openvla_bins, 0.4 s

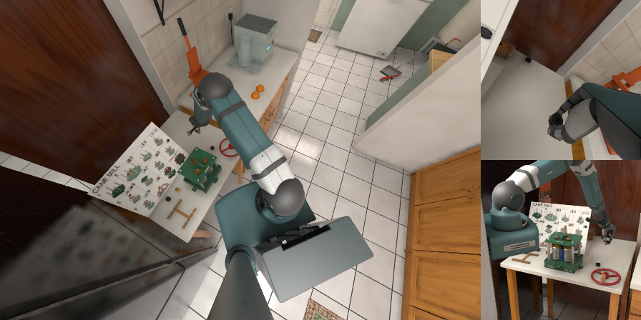R -270 -190 1002, -3 42 91, -58 -74 33, 12, tips 15 27 124, 16 63 126, 7 45 63. Base. Camera 929, 0 -44 -90

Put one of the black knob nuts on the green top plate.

140 165 68 128 123 115 0 128 128 128 128 128 128 128 128 128 128 128 128
